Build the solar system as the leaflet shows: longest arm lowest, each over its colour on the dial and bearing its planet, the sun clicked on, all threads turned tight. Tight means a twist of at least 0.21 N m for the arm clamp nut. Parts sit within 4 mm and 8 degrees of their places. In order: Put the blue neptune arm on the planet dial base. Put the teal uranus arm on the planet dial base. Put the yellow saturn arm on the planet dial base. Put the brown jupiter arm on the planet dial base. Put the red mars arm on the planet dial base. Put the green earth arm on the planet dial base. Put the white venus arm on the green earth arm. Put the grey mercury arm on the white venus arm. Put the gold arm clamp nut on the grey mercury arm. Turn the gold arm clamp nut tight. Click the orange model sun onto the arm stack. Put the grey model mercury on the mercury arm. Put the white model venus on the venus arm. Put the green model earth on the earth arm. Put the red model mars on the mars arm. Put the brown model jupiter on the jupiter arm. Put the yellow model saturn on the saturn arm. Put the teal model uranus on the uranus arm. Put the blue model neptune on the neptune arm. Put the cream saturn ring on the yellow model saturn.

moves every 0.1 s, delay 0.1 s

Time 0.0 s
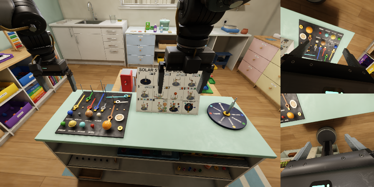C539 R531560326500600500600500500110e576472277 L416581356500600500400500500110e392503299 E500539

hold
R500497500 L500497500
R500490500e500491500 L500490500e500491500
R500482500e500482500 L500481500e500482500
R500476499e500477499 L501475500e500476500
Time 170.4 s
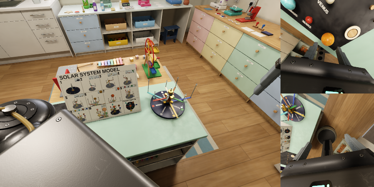C548 R582556292500600500581500442110e590469225 L374648291519597483568500573061e358539258 E536548

L500500500
L500501500
L500504499
L500509499
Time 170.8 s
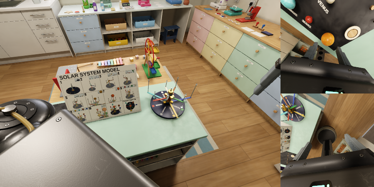C548 R582556292500600500581500442110e590469225 L374648291519597483567500574061e358539258 E536548

L500516499
L501521499
L501522499
L500520500
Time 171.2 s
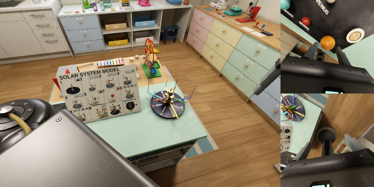C548 R582555292500600500581500442110e590469225 L374655290519597483568500574061e358543259 E536548

L500515500
L500509500
L500504500
hold
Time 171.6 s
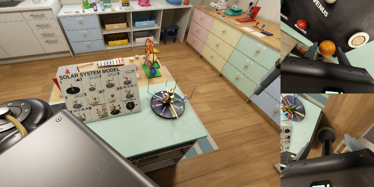C548 R582555292500600500581500442110e590469225 L374661290519597483568500574061e357548261 E536548

hold
L500500500500500500479
hold
hold
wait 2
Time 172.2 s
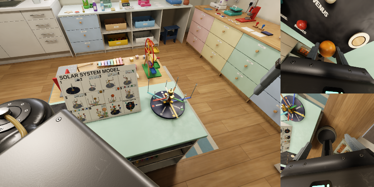C548 R582556292500600500581500442110e590469225 L374661290519597483568500574050e357548261 E536548

hold
L500496500
L501492500
L501486501
L503482503e501488498
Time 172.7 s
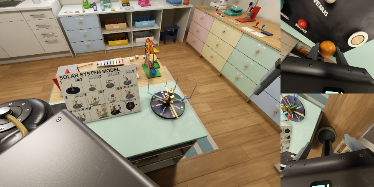C548 R582555292500600500581500442110e590469225 L375659290519597483568500574050e357547261 E536548

L510478511e501490505
L517477521e500490515
L526479533500500501500e499494528
L534481542e498498537
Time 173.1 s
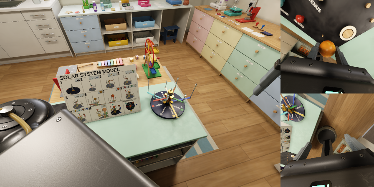C548 R582556292500600500581500442110e590469226 L379650297519597483567500574050e357543263 E536548

L539482547501500501500e500504544
L542483547501500501500e502504549
L544484546502500501500e505507551
L546485544502500501500e508509553
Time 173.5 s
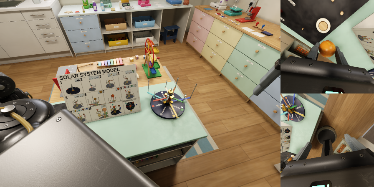C548 R582556292500600500581500442110e590469225 L396643316517597484567501574050e357543280 E536548

L548488542502500502500e513512558
L551492541e517513562
L555495539502500501500
L556498535502500502500
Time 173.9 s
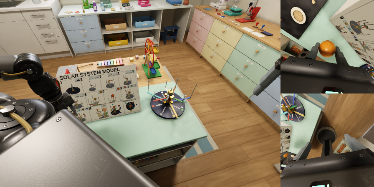C548 R582556292500600500581500442110e590469226 L416638333515598486567500574050e362547304 E536548

L558499530
L560498526
L562495523
L562490520
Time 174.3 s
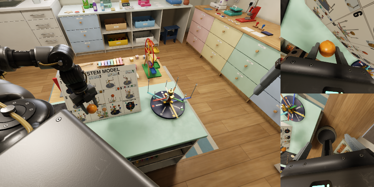C548 R582556292500600500581500442110e590469225 L440637346513598487567501574050e375553330 E536548

L561484517e548503546
L560478515e550493541
L559473515500501499500e550480536
L558470514499501498500e550471530
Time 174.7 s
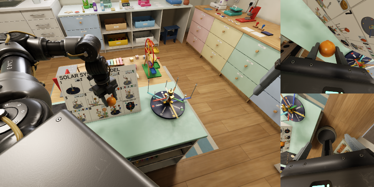C548 R582556292500600500581500442110e590469225 L466630353513598487568500574050e395555349 E536548

L557471515499500498500e551462524
L558475516499500498500e553462520
L558482517499500498500e555472516
L561487518499500498500e557483514
